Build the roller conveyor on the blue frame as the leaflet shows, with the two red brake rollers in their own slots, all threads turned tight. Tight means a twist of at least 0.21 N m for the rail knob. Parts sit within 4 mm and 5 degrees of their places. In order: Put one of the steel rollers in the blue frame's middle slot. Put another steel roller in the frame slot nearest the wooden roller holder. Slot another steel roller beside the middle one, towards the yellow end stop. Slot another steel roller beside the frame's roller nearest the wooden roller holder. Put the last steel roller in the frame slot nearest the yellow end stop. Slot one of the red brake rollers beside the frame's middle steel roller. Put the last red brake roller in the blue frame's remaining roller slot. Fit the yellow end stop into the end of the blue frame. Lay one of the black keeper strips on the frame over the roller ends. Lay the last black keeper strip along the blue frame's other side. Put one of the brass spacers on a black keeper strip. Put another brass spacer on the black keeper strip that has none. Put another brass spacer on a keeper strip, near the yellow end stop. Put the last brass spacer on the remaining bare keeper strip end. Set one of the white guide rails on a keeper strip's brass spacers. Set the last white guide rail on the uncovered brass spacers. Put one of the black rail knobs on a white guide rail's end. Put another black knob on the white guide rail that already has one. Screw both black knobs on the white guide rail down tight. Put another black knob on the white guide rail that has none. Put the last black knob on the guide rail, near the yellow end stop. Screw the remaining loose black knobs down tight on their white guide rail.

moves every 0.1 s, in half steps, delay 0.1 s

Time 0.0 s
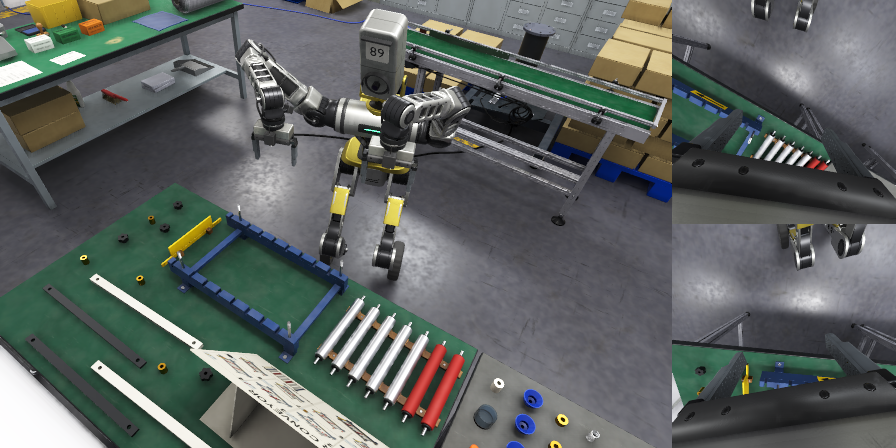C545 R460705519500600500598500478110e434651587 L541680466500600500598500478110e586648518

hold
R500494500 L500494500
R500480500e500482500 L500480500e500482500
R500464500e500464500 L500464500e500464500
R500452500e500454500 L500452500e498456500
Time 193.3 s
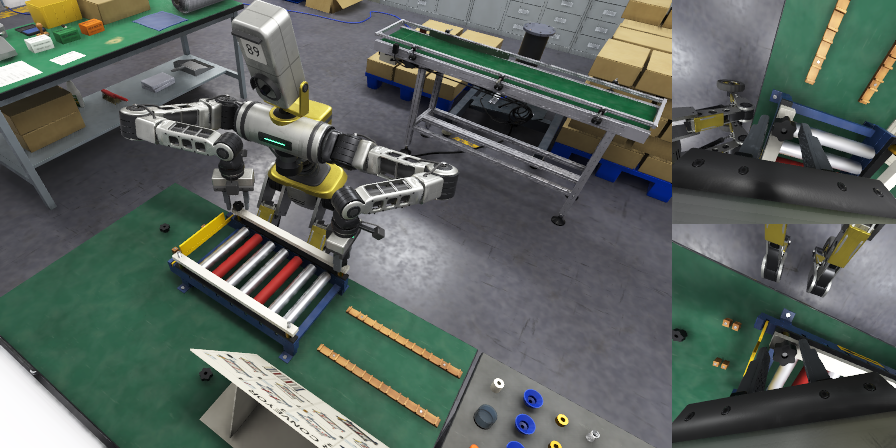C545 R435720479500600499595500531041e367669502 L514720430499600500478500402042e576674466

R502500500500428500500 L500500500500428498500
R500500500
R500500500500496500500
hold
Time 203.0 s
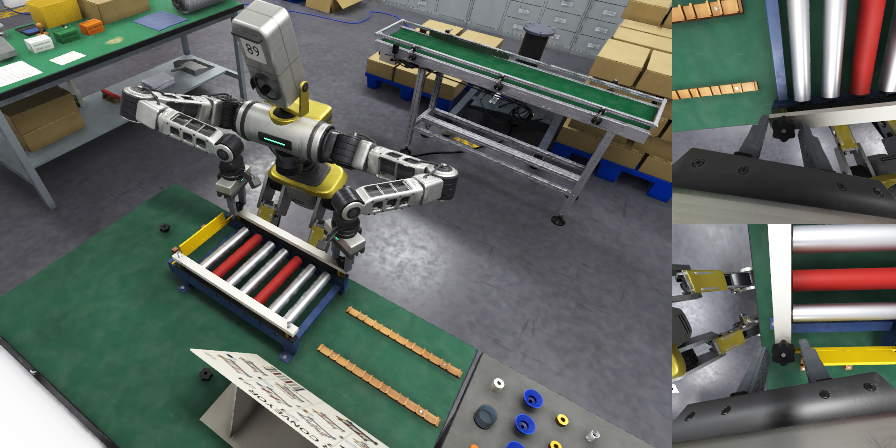C545 R435721479499600500475500403042e370655506 L514721430500600500429500570042e576675466

R500500500500378500500 L500500500502380500500
R498500500500378500500e491526494 L500498500500378500500
R500500500500378500500 L500502500500378500500
R500500500500378500500 L500500500500378500500
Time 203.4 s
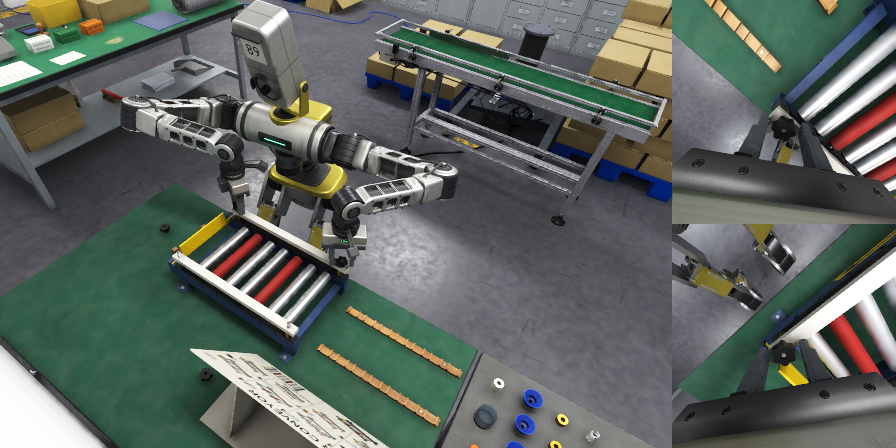C545 R435721479499600499569500428042e368662504 L514721430500600500403500478042e576675466

R500500500500380500500e495524493 L500500500502378500500e498494502
R500500500500380500500 L500500500502378500500
R500500500500378500500 L500500500500378500500
R500502500502378500500e499522494 L500500500500378498500
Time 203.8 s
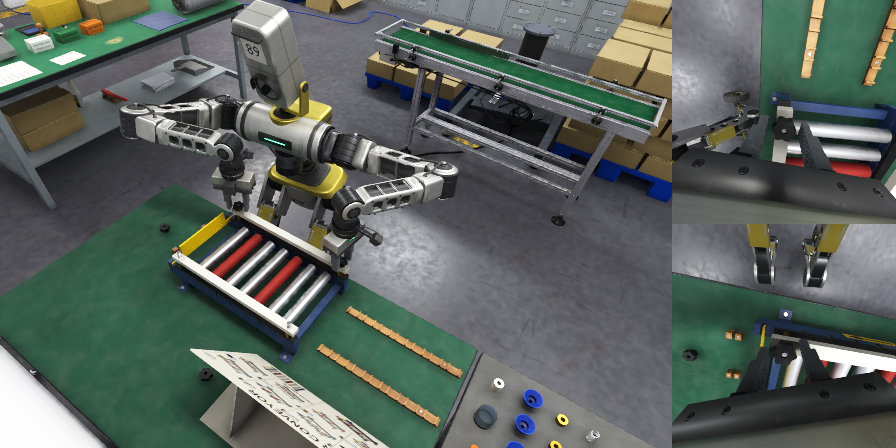C545 R435721479500600499600500509042e367668503 L514721430499600500457500410042e576674466

R500500500502386500500 L500500500500386498500
R502500500500428500500 L500500500500428500500
hold
R500500500500496500500
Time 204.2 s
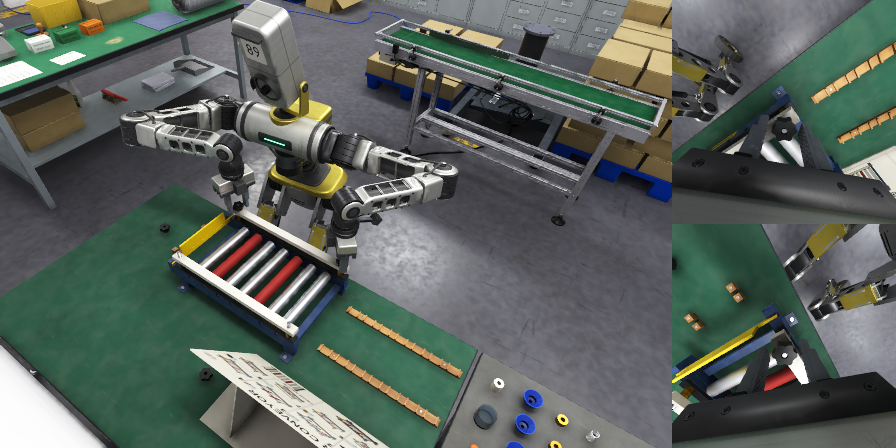C545 R435721479501600500574500568042e367671502 L514721430500600500521500402042e576674466

hold
hold
R500500500500548500460 L500500500500548500460
R500500500500594500460 L500500500500598500460e498494500
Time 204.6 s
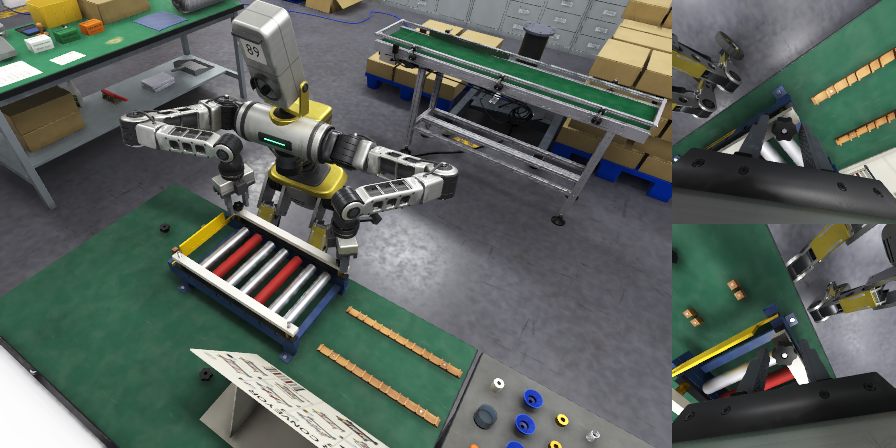C545 R435721479501600500576499565042e367670502 L514721430500600500517500401042e576675466

R500500500500612502466 L500500500500620500469
R498500500500614502500e503472507 L500500500500622500500
R498500500500614502500 L500500500500620500500
R498500500500614502500 L500500500500620500500
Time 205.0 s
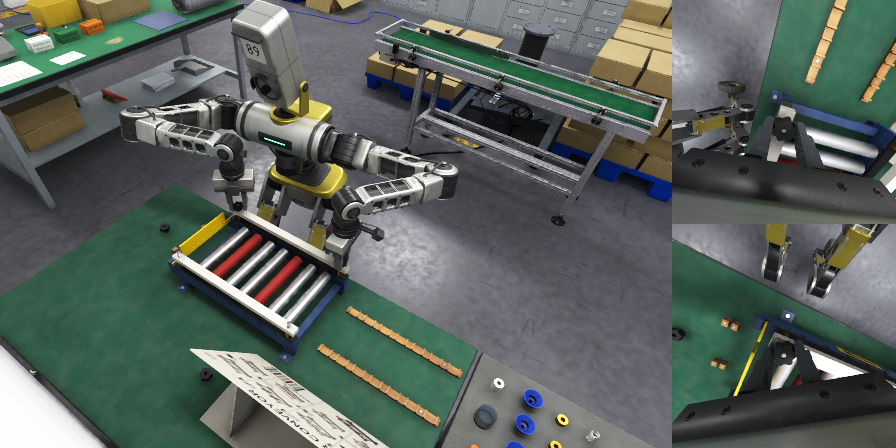C545 R436721479500600500599500489029e367665503 L514721430500600500436500423029e576674466

R498500500500614502500e505472507 L500500500500622500500
R498500500500614502500 L500500500500622500500
R498500500500614502500 L500500500500620500500e498496500
R498500500500614502500 L500500500500620500500
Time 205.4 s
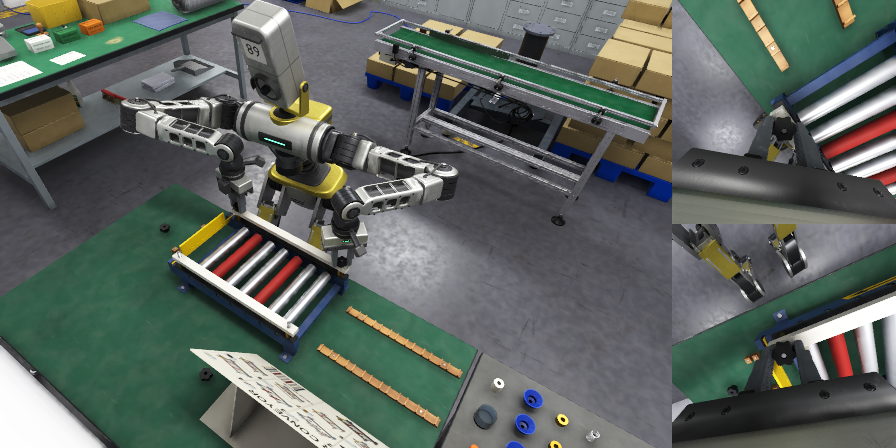C545 R435721479500600500558500419029e368660505 L514721430500600500400500502029e576675466

R498500500500616502500 L500500500500622500500
R498500500500616502500e510468509 L500500500500622502500
R498500500500614500500 L500500500500620502500
R498500500500614500500 L498500500500620500500
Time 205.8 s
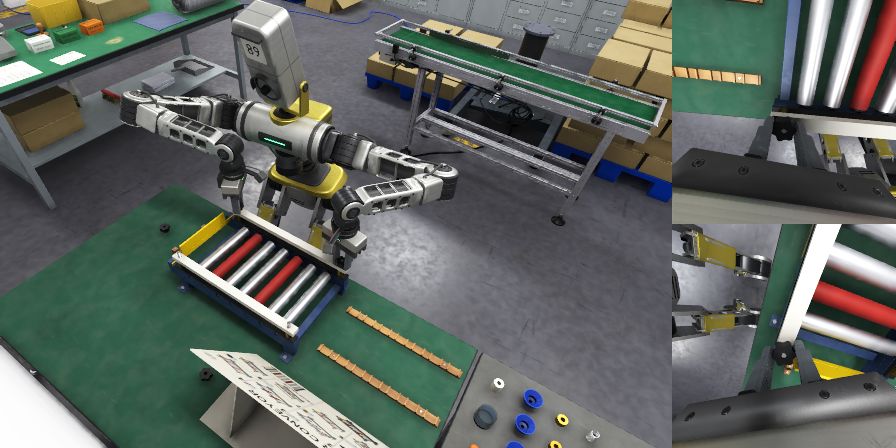C545 R435721479499600500488500401029e369656506 L514721430500600500430500572029e576675466

R498500500500614502500e514466509 L498500500500620500500e500498502
R500500500500614500500 L498500500500622502500
R500500500500614500500 L500500500500622502500
R500500500500614500500e517464514 L498500500500622500500
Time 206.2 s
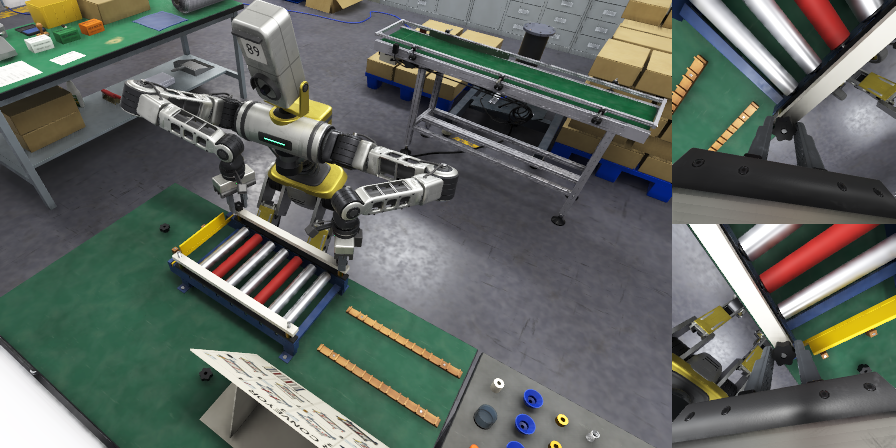C545 R435721479499600500412500452029e372648509 L514721430500600500523500597029e576676466

R498500500500614500500 L498500500500620500500
R498500500500614500500 L498500500500620502500e502498502
R500500500500614500500 L500500500500622502500
R500500500500614500500 L500500500500622500500
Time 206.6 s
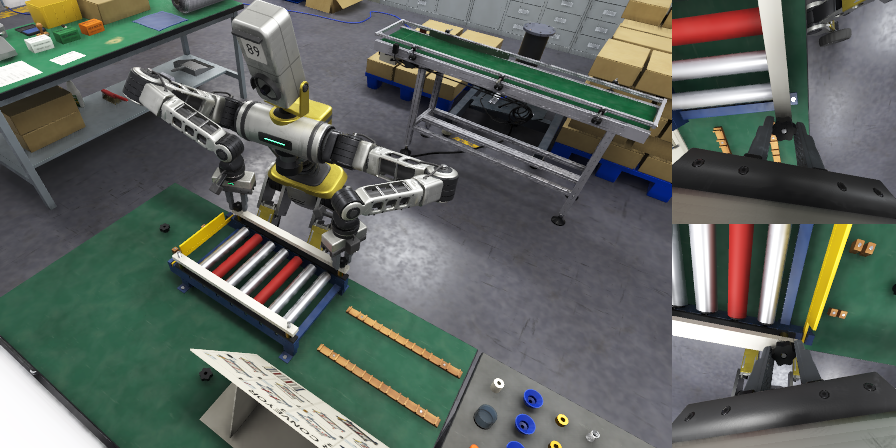C545 R436721479500600500406500533029e377640512 L514721430500600500590500544029e576676466

R500500500500614500500e529462517 L500500500500620500500
R498500500500614500500 L500500500500620500500
R498500500500614500500 L500500500500622500500
R498500500500598500513 L500500500500606500513
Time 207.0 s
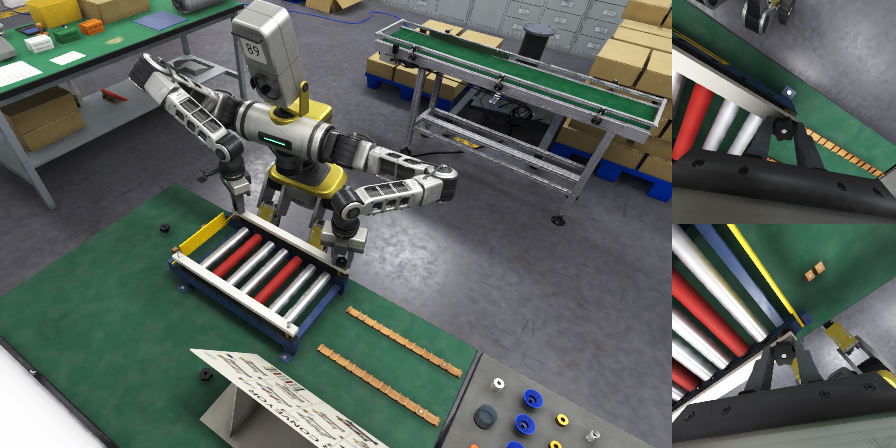C545 R436721479500600500462500592029e383633516 L514721430500600500591500458029e576676465

R498500500500518500500 L500500500500524500500e502496502
R500500500500436500500 L500500500500440500500
R500500500500420500500 L498500500500422500500
R500500500500442500500 L500500500502442500500
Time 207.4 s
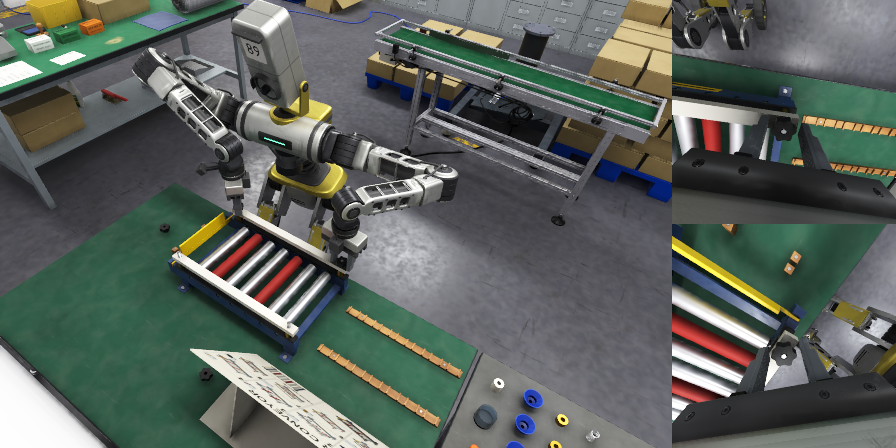C545 R435721479500600500468500595042e382633515 L514721430500600500586500449042e576676466

R502500500500458500500 L500500500500456500500
R500500500500460500500 L500500500500460500500
R500500500500460500500 L500500500500462500500
R500500500500456500500 L500500500500456500500
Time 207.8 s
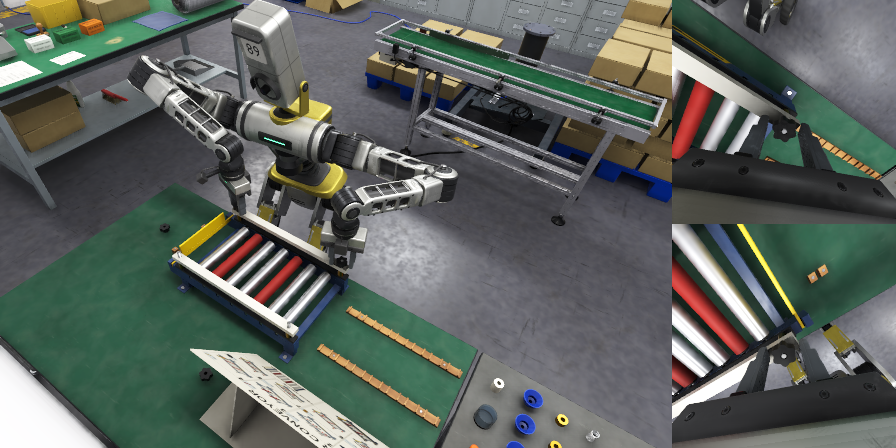C545 R435721479500600501436500576042e379637513 L514721430500600500599500485042e576676465

R500500500500428500500e488520491 L500500500500426500500
R500500500500412500460 L500500500500412500460e500494502
R500500500500476500460 L500500500500476500460
R500500500500558500462 L500500500500558500463
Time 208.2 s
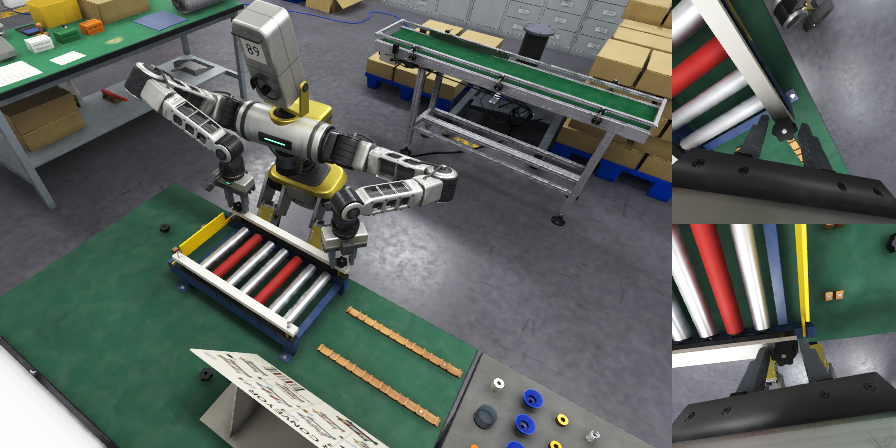C545 R436721479500600501406500534030e376641512 L514721430500600500593500536030e576676466

R500500500500600500500 L500500500500600502500
R500500500500600500500 L500500500500602502500
R500500500500566500500 L500500502500568500500
hold
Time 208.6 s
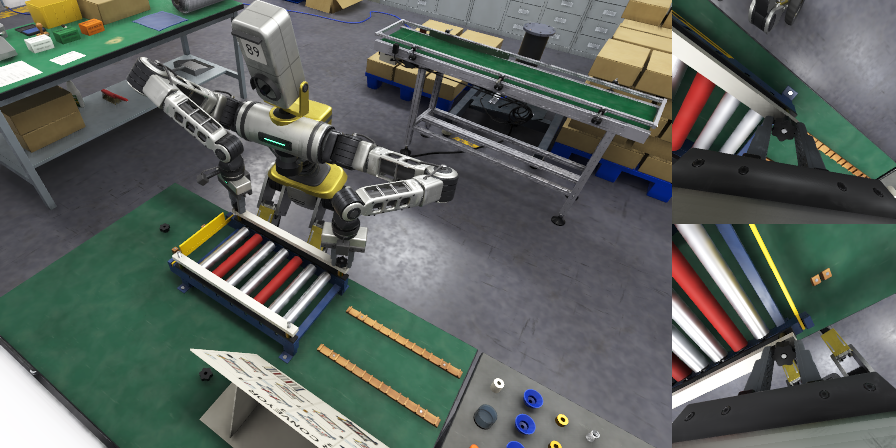C545 R435721479500600500439500579030e379637514 L514721430499600500598501481031e576676466

hold
L500500500500502500500
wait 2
R500500500500534500500 L500500500500532500500
R500500500500564500500e524474512 L500500500500564500500e500494500
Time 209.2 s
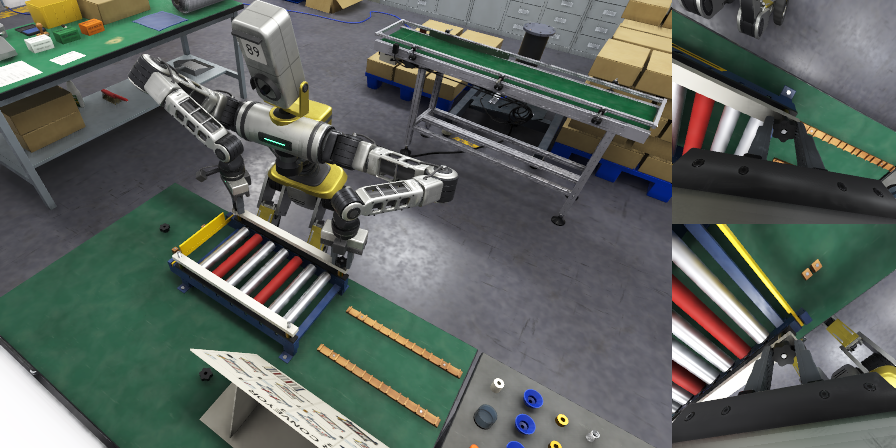C545 R435721479501600500450500587030e381635515 L514721430500600500594500467030e576677466

R500500500500576500500 L500500500500576500500
R500500500500570500500 L500500500500574500500
R498500500502548500500 L500500500500548500500
hold
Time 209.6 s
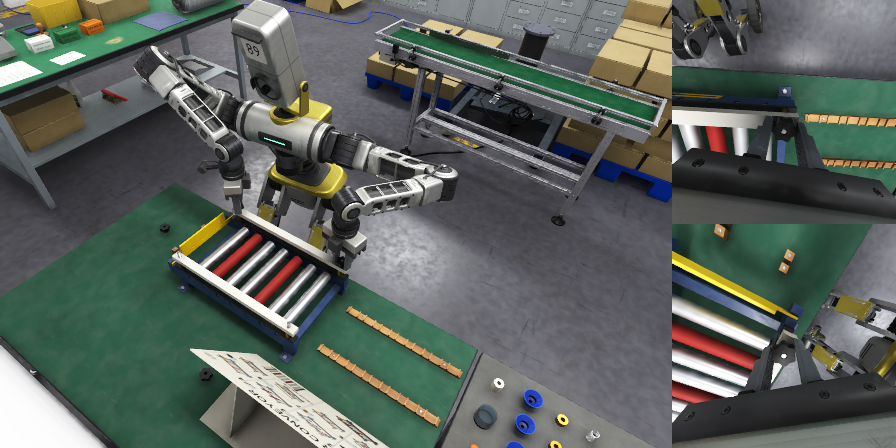C545 R436721479501600500496500600030e385630517 L514721430500600500568500426030e576676466

R500500500500508500500
L500500500500502500500
hold
R500500500500502500518 L500500500500502500519
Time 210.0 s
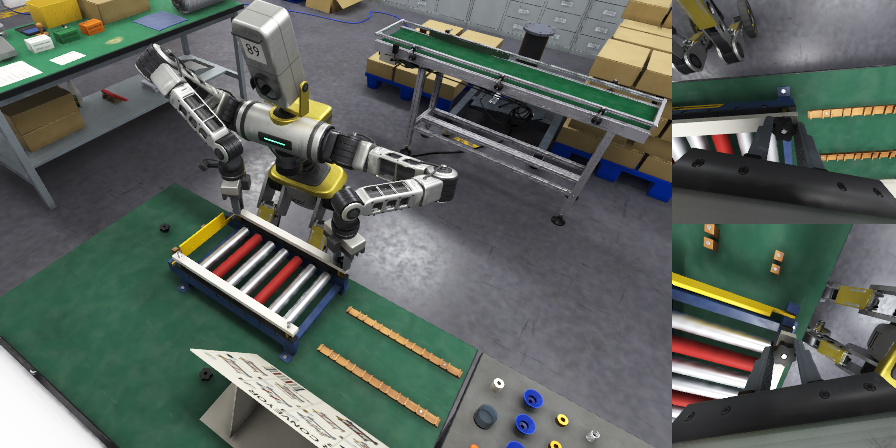C545 R435721479501600500501500600029e386630517 L514721430500600500565500424029e576676466

hold
hold
hold
R498494500500498500500 L498494498500498500500
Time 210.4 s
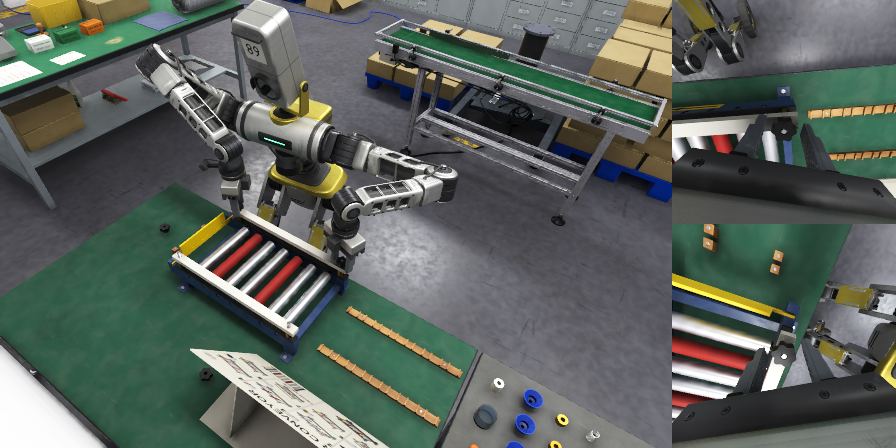C545 R435721479501600500501500600047e386630517 L514721430500600500565500424048e576676466

R490466500500488500500 L488466491502488498500
R473438502500474500500 L470440479503472497500
R437444506500444500500 L438446457508442494500e432432446
R404468509500416500500 L411470439512416492500e402426433
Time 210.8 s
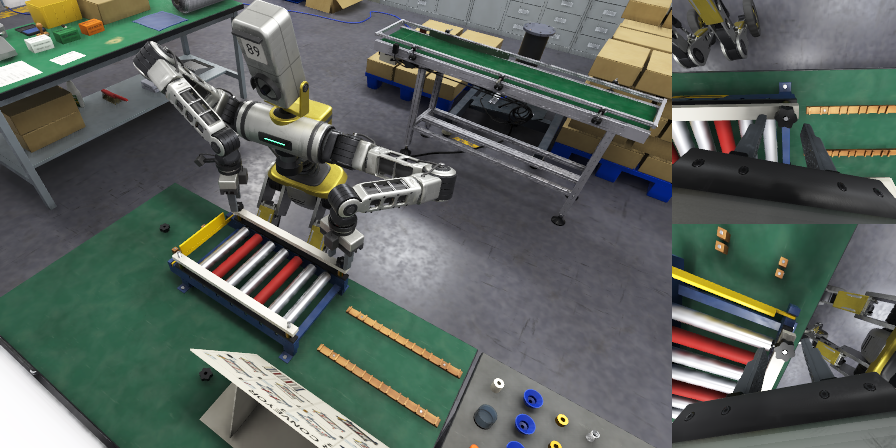C545 R433714479501600500492500600047e382630521 L511715428501600502572500430048e572672462

R394492507500400500500 L395490437516402493500e388440434
R399506504500396502500 L395496446517394496500e390462442
R408516500500394502500 L398498454518390500500e403478456
R412524499500394502500 L398498461520390504500e417488467
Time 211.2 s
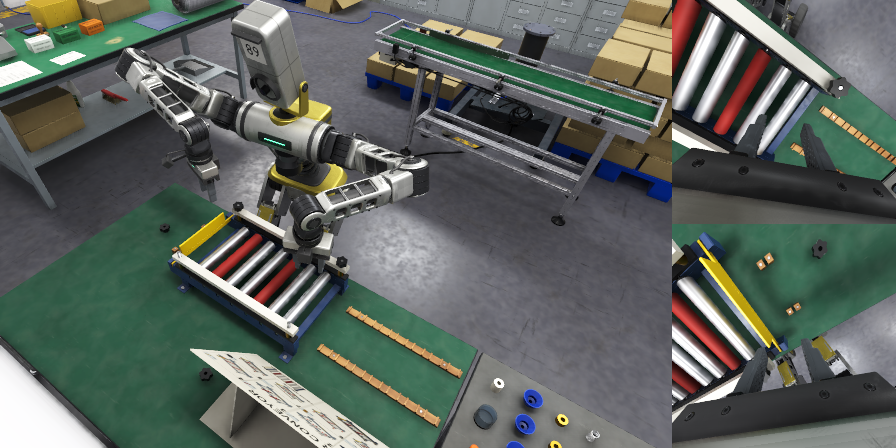C545 R410711481500600500424500565047e359644533 L488710415499599516600500502048e545658447

R414528499500394502500 L400500463519390508500e433496477
R418532500500392502500 L402502463516390512500e446498484
R418538502500392500500 L403506456513390513500e459504489
R417544504500394500500 L410512447511390517500e469504491
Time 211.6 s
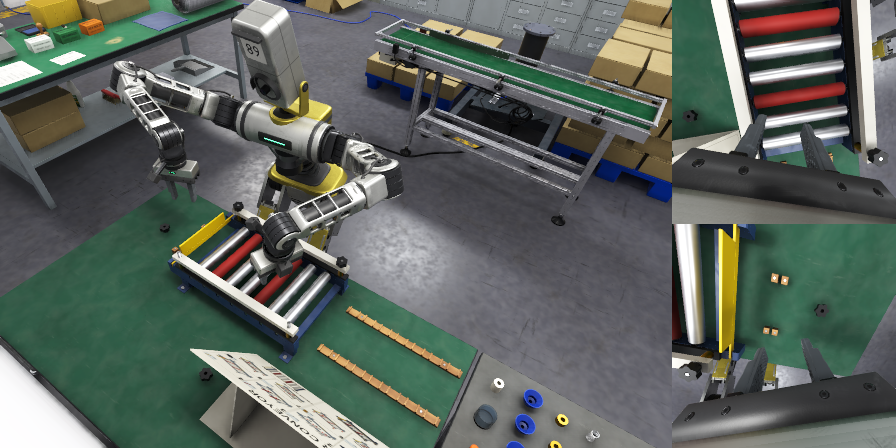C545 R392718481500600500400500492047e349657541 L466710407478596520567500574048e531657443

R414554509500396502500 L417522434506390520500
R415562512500400502500 L427530422502390519500
R430564511500418500500e484540535 L440542411498390520500
R449556509500442500500 L452554405494390519500e465512490
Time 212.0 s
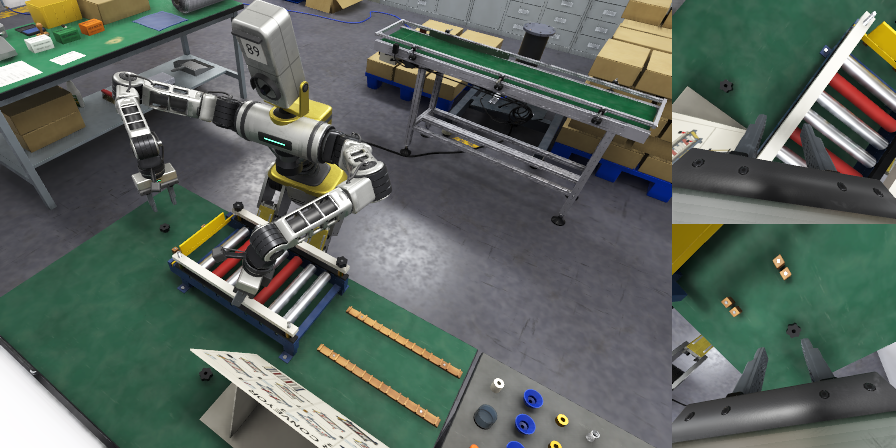C545 R373730483500600500431500427047e344668549 L449715392459591497493500600048e525658441

R474532506500470500500 L463570410492396519500e451512491
R491512502 L471584420490406516500
L485588441489422512500
R500500500500500502500 L496584464490440508500e439516498
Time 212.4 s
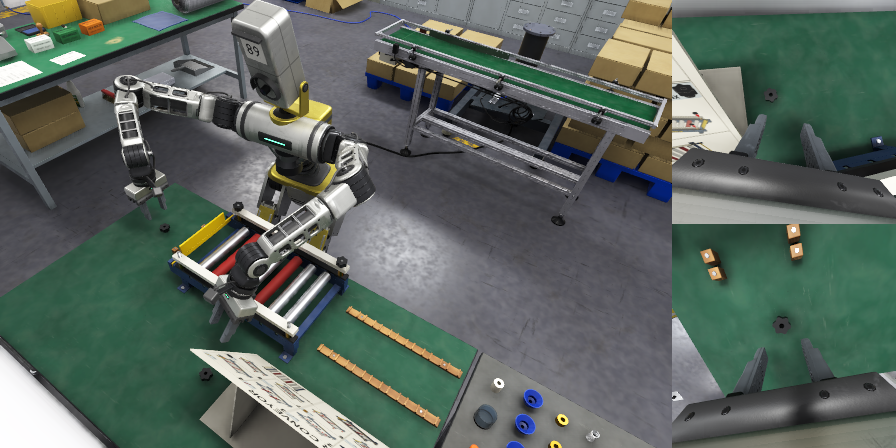C545 R369736484500600500447500415047e343670551 L441730375463585463428499570048e511660440

L502556484493466505500e468518497
L503526497
L502504500498498500500
hold
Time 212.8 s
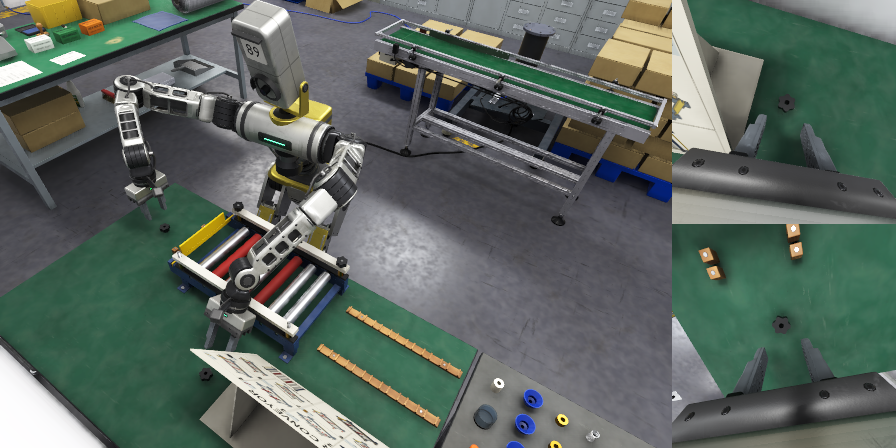C545 R369736484499600500447500415047e343670551 L440740372470582452415499553048e506663440

hold
hold
hold
R517532489500500498500 L483516476e484542488
R529562482 L468532452e471588481
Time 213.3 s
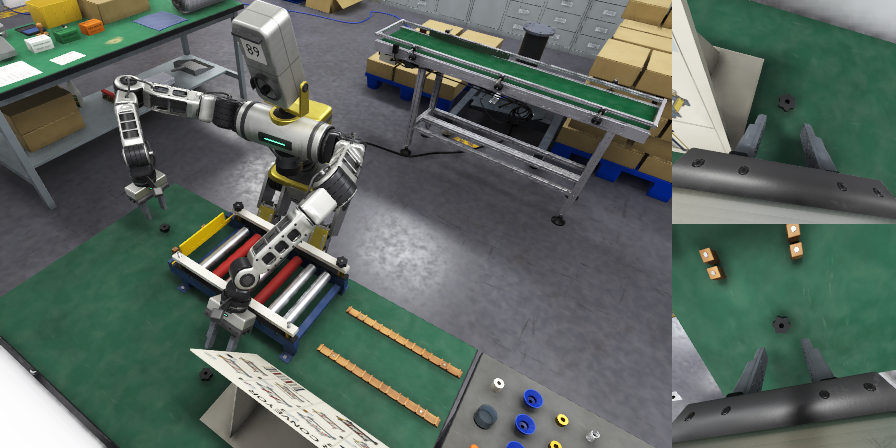C545 R369736484499600500447499415047e343670549 L440740371470582452415500553048e505666439

R522574484 L468552452e464602486
R507564495 L479550465e468584497
R500540500 L488532481500500500500e473554500
R500516500 L496514491
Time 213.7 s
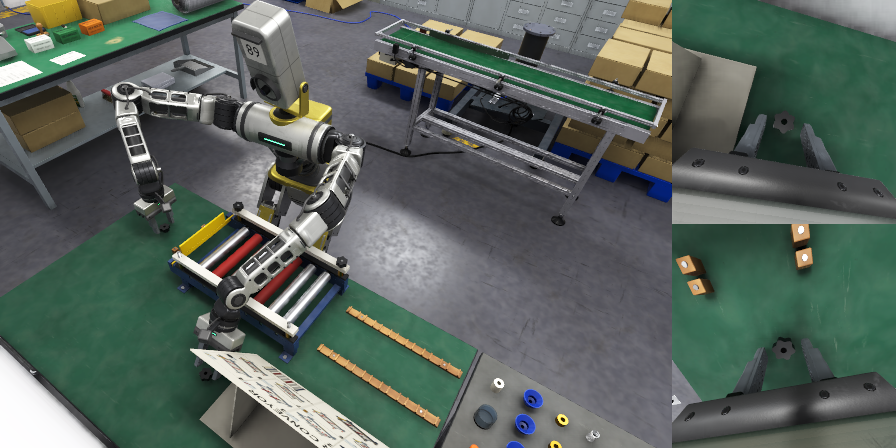C545 R372751482500600500447501415047e343673544 L434749362470583452415500553048e498683438

hold
hold
R500500500500500500460 L500500500500500500460
R500500500500500500460 L500500500500500500460
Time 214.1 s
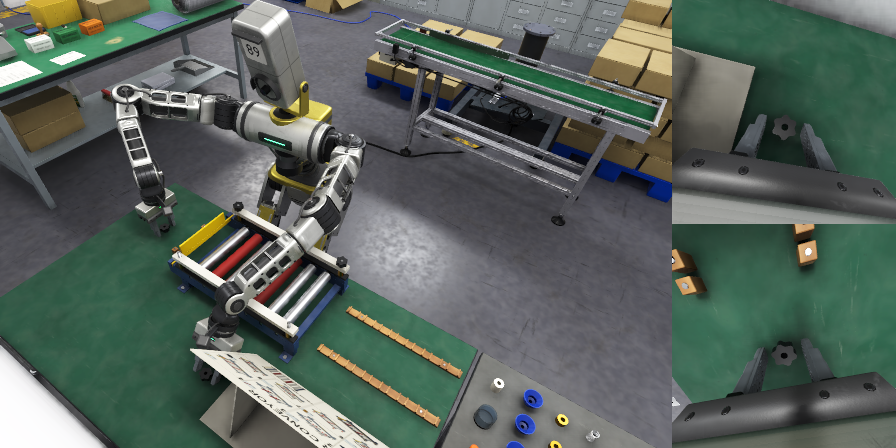C545 R373751482500600500447500415047e343673544 L434750362470583452415500553046e498684438

R500500500500500500467 L500500500500500500469
hold
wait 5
L500500502
hold
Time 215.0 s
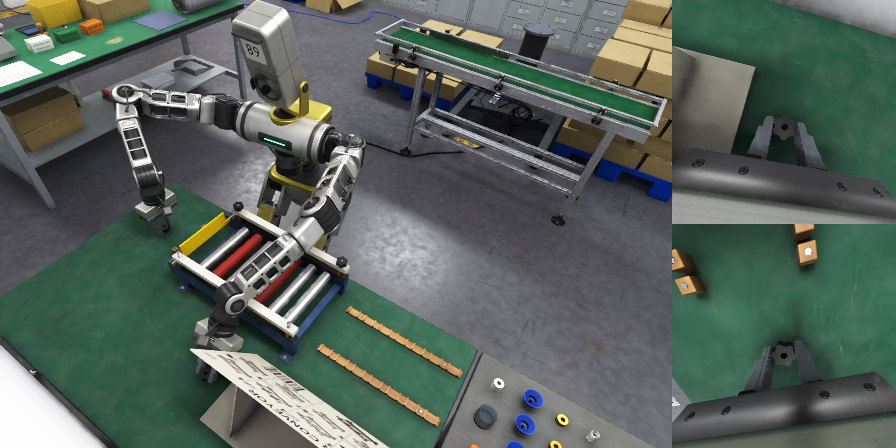C545 R373751482500600500447500415029e343673544 L434750362470583452415500553030e498684438

hold
hold
R507460489500484500500 L502466511
R516424475500466500500 L504434526
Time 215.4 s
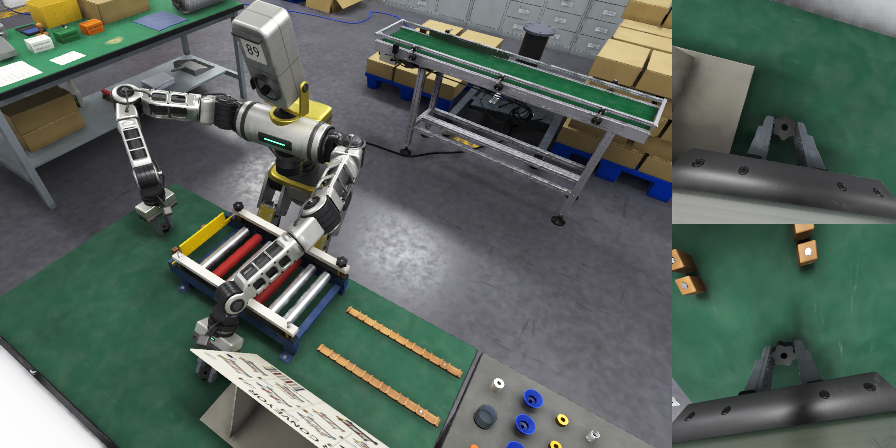C545 R373749481500600500450500413029e343672544 L434748363470583453415500553030e499681438

R526414457500444500500 L511414550e558426499
R536426442502428500500 L514420573
R541438436500422500500 L518422584
R541448437500420500500 L523426587e570440516
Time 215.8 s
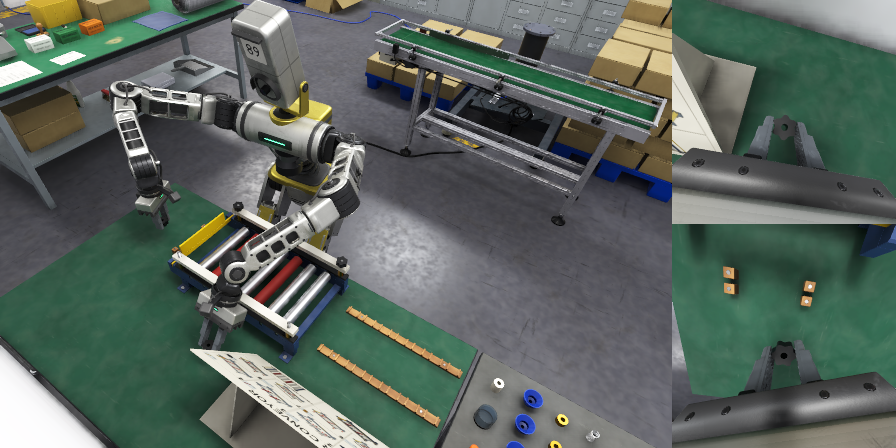C545 R380732470500600501497501400029e348666533 L437730376470582452415500553030e512664439

R538456439500420500500 L540428579
R540462439500420500500e534482442 L558428562
R542464442500420500500 L579434538
R542466440498420500500 L597444516
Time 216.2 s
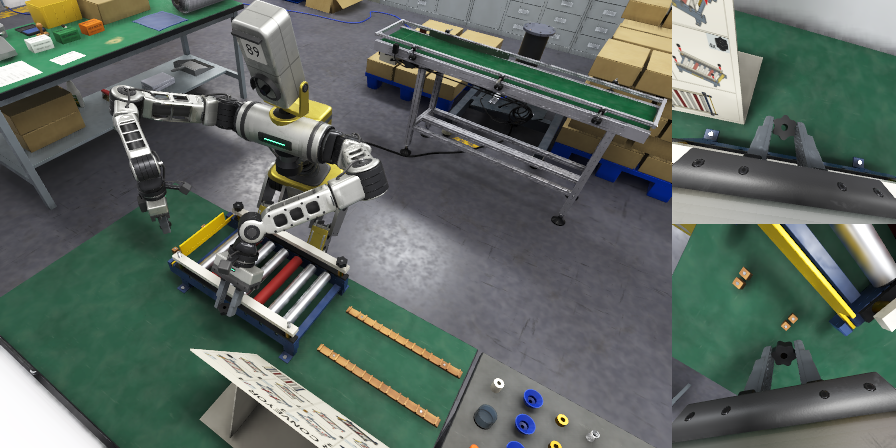C545 R387724458500600501547501412029e353663523 L446717389470582452415500553030e525656442

R543466438498420500500 L607456500
R543462436500420500500 L610462492
R546454432500420500500 L613472489
R547454429500422500500 L611484490500500500500
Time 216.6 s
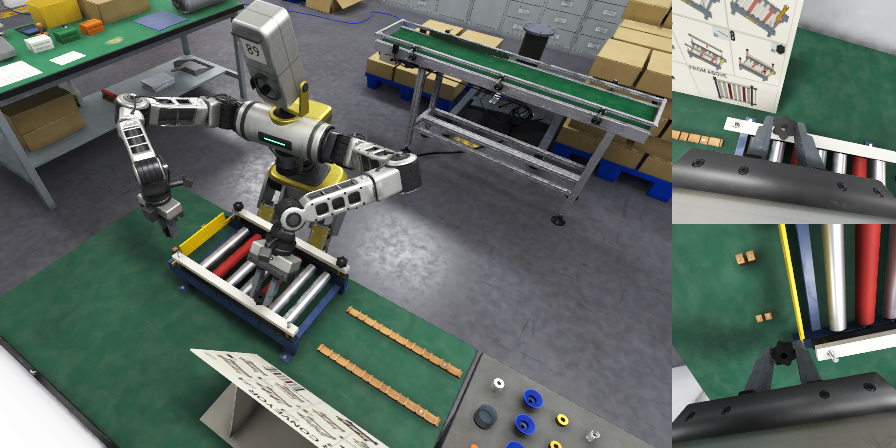C545 R396716445500600501588501453029e362662510 L469707389470583452415500553030e546656448

R544462432498434500500e568492446 L594502493e571542530
R536476440498450500500e564494455 L571514496
R521490464498472500500 L538512496
R507498487
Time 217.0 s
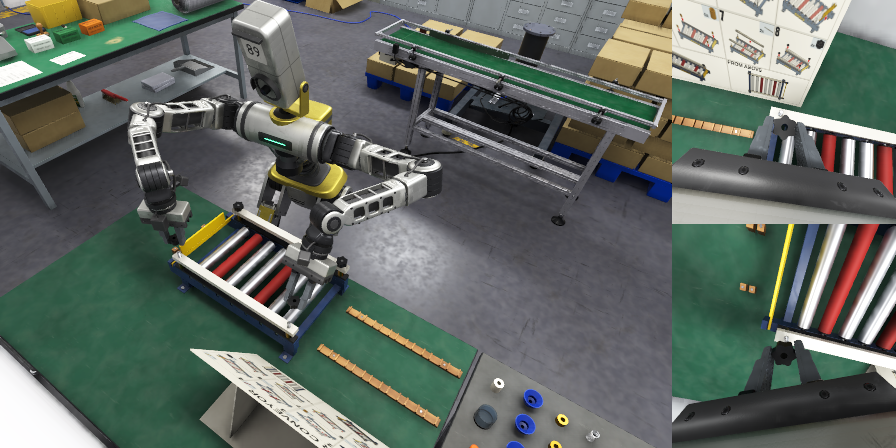C545 R405709431500600501600500495029e376661498 L487708387470582452415499553030e562664455

hold
hold
R498518500500500502500 L485520474
R498534498 L471536455
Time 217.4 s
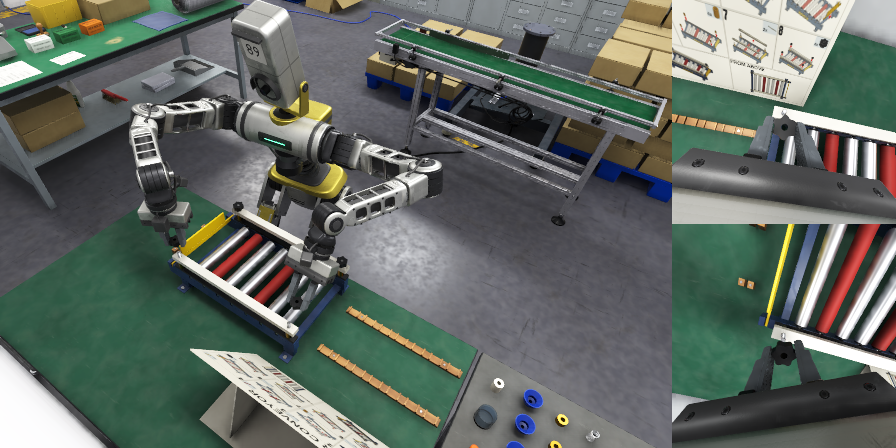C545 R405710431500600500600500497029e377662497 L486709385470583452415500553030e561664454

R497534497 L475534464
R498520500 L491520486498500500500
R502510502 L500510500
R500510500 L500510502
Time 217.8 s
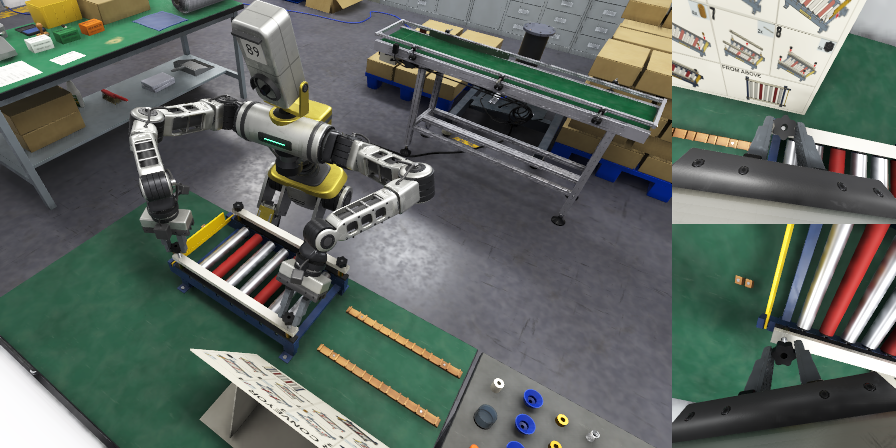C545 R405715431499600500600501496029e376664497 L483715381470583452415500553030e557665451

R498512500 L500512500
R500512500 L500512500
R500510500 L500508500
hold
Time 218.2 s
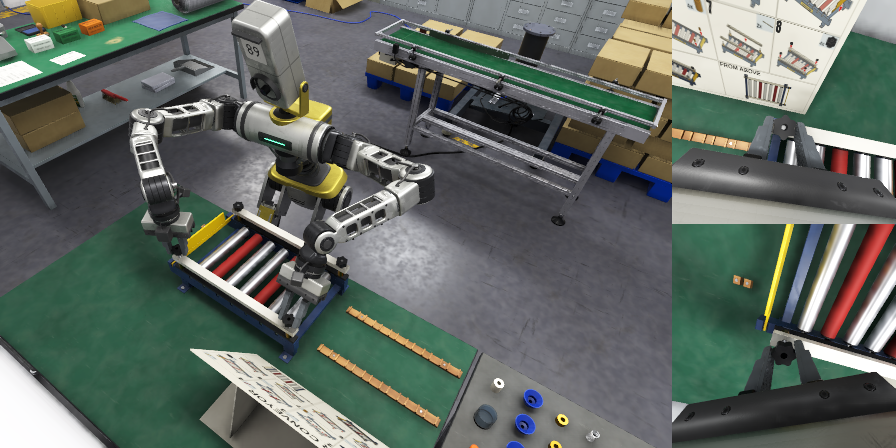C545 R405718431499600500600501496029e376665497 L483717381470583452415500553030e557665451

hold
hold
L500508500
L500514500500500500518
L500512500
